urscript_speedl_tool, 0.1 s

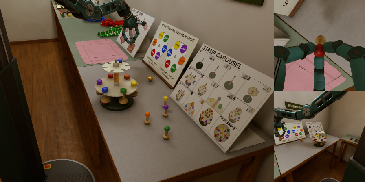R -26 431 1384, 6 100 4, -83 7 -56, 16, tips 0 -16 151, 14 8 152, -14 8 151. Base. Camera 1451, 1 49 87, 100 -2 0

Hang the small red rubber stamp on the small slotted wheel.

speedl(in_tool([0.140, 0.146, -0.032, -0.23, 0.01, 0.41]), a=5)
rq_move(253)
set_thumb([0.000, 0.000, 0.000])
set_index([0.000, 0.000, 0.000])
set_middle([0.000, 0.000, 0.000])
set_base([0.000, 0.000, 0.00])
